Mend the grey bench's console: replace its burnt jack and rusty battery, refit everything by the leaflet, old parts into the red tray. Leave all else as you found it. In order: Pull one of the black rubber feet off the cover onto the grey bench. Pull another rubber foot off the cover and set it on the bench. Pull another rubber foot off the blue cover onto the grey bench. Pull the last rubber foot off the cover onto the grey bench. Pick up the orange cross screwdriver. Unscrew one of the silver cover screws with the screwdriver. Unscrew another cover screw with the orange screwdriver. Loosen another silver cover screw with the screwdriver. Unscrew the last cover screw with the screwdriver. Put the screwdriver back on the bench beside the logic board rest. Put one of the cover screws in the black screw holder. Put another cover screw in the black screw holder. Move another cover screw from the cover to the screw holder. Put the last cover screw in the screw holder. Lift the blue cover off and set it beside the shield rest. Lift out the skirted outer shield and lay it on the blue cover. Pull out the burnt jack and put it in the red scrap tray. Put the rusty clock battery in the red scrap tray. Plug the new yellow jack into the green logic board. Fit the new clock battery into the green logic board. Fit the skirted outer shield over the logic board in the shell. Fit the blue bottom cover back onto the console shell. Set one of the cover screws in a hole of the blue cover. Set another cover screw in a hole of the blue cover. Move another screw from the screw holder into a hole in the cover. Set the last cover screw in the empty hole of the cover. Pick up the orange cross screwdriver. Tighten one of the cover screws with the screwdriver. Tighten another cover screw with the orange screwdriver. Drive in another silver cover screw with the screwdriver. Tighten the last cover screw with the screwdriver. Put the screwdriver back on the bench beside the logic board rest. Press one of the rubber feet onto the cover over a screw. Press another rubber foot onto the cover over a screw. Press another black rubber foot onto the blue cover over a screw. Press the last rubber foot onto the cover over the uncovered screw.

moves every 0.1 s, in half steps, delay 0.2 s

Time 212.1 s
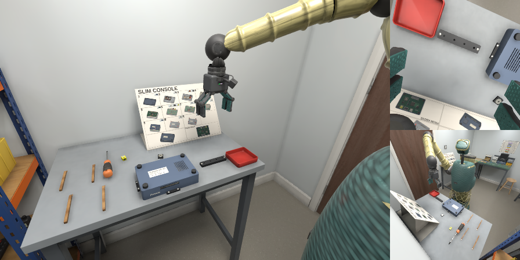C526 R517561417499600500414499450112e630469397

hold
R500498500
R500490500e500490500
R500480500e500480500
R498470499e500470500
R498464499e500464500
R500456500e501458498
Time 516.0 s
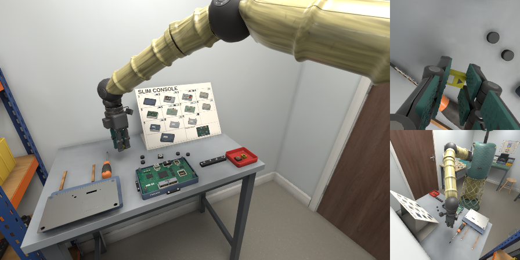C526 R423596415500600500583500445021e525483376

R582490487498398499500e582468541
R589492486498398499500
R595496487498400499500
R600498487498400499500
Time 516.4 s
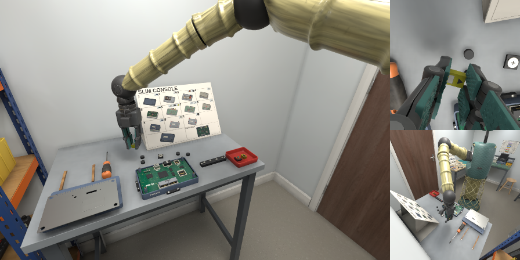C526 R439594413500600500598500517021e543476386

R600500487498398499500
R598504486499398497500
R593508486499398497500
R586510487499400497500
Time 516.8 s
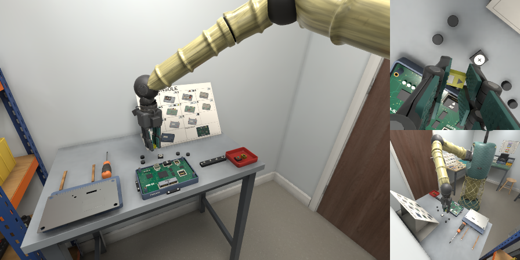C526 R461593410499600500559500580021e565475394

R576514488498400499500
R566516490498404499500
R552522491499424497500
R538524493499450497500
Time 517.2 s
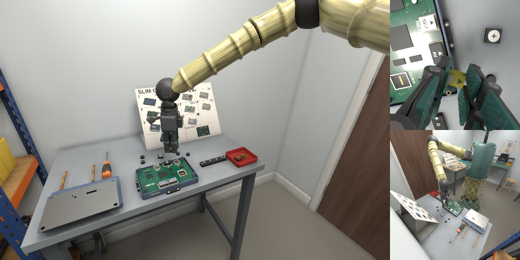C526 R478596408499600500488500599021e583478399

R518518496498474499500
R505506498
hold
hold
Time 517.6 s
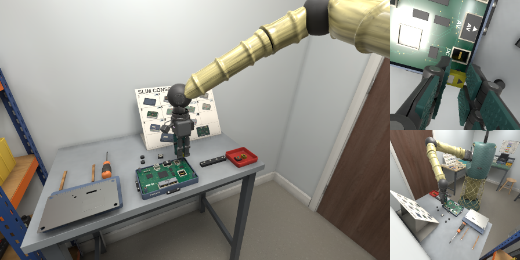C526 R485600407500600500457500590021e588481400

R485506494
R473512490
R473516488
R481516490502500501500
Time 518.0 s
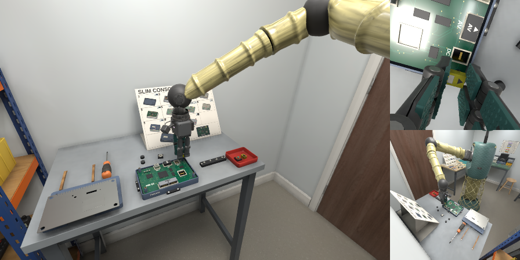C526 R483601406500600499457501590021e584481400

R492516494
R499514497
R500512500
R498510499
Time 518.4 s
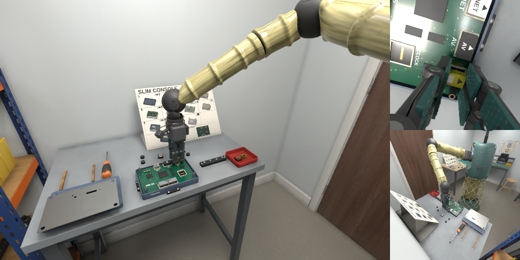C526 R480604405500600500457500590021e581482400

R498506499
hold
hold
R500510500
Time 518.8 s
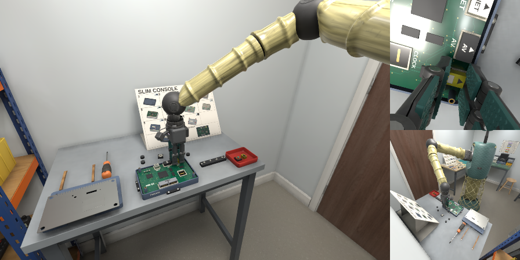C526 R480606405500600500457500590021e581483400

R501516498
R501522498
R501526498
hold
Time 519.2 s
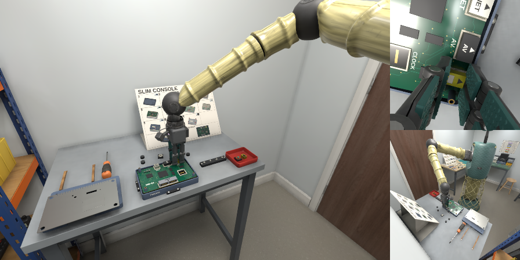C526 R480606405499600500457499590021e581484400

R500526500
R498526499
hold
hold
R499516497
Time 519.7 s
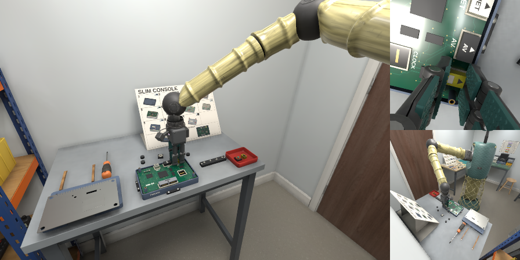C526 R480606405500600500457500590021e580484400

R499508497
R498502499
R498498499
R498496499
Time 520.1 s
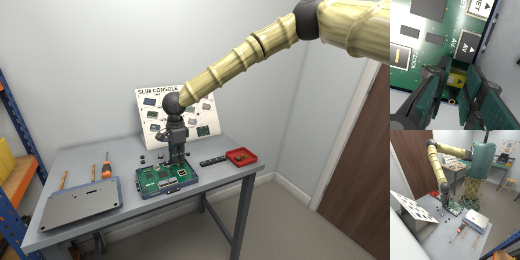C526 R480606405500600500457500590021e580484400

R499494497
R499494497
hold
R498496499
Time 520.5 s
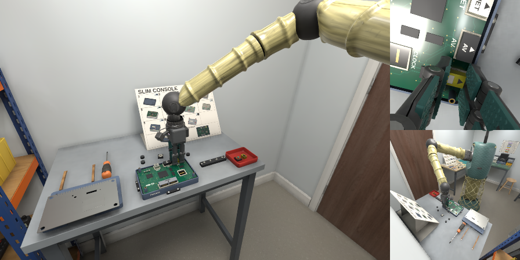C526 R480606405500600501457499590021e581483400

hold
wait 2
R499504497
R499506497500500500510
hold
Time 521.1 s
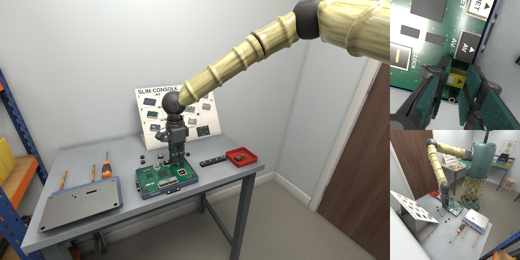C526 R480606405500600501457500590021e581483400

R500502500
hold
R500498500
R501488498
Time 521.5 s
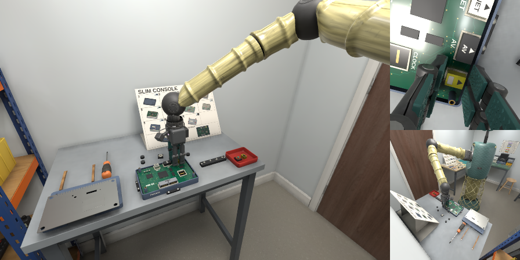C526 R480606405500600501457500590031e580483400

R501476498
R498462499
R492454507500500500509
R469460529
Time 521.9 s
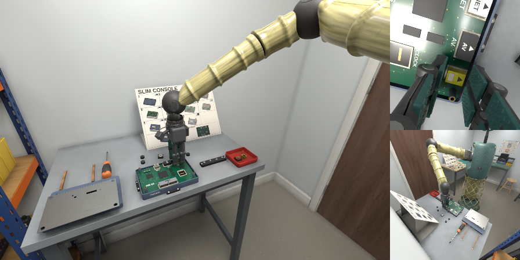C526 R480603405500600500457500590031e582481400

R444474554
R430494567
R434510565
R448524551
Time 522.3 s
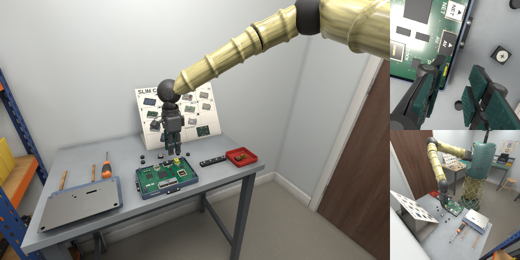C526 R472596413500600500457500590040e575482399

R465530536
R482524517
hold
hold
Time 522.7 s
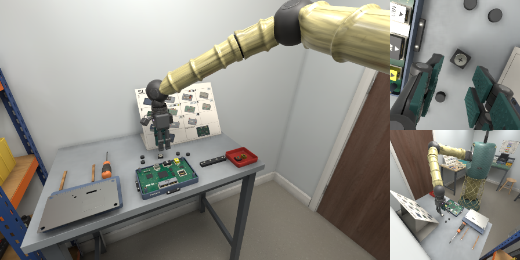C526 R462601423500600500457500590040e565489398

hold
R497508494500528500495
R491520491500552500500e477496492
R491530491500542500500
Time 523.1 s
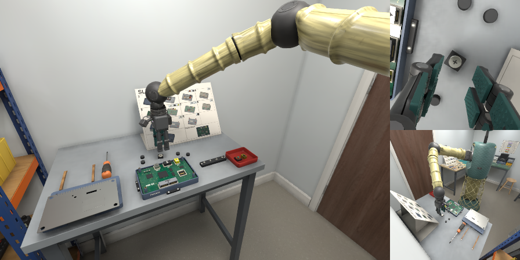C526 R462601423500600500460500591040e565489398

R495534493500520500500
R501536498
R500534500
R501526498
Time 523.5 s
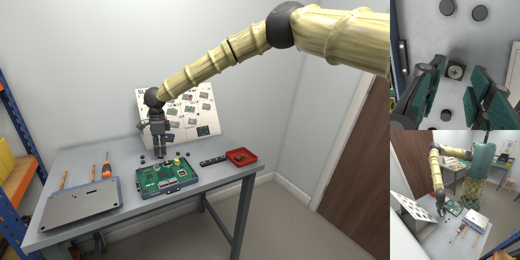C526 R460608421500600500484500599035e561491397

R499514497502500501500
R501506498
hold
hold
